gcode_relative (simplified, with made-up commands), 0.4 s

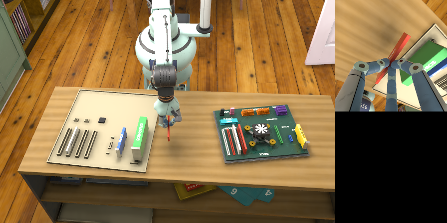R 604 73 145, 0 -1 -100, 7 -100 1, 0, tips 0 -12 145, 5 4 144, -4 4 145. Base. Camera 1472 191 1176, -67 -9 -74, -9 100 -4

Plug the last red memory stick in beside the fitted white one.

G91 G1 X-5.7 Y96.9 Z-7.3 A0.1 B-0.2 C2.2 S56.3
